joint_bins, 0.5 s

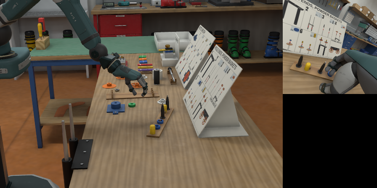R joints 18 43 107 -20 22, 667 -172 112, 30 14 -94, 80 -58 17, 31, tips 15 24 124, 24 70 126, 6 70 125. Torso joints 618. Base. Camera 644 -1673 631, 2 94 -33, 100 -3 -2

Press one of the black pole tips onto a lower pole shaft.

109 158 42 213 80 83 128 128 128 128 128 128 128 128 128 128 128 128 128
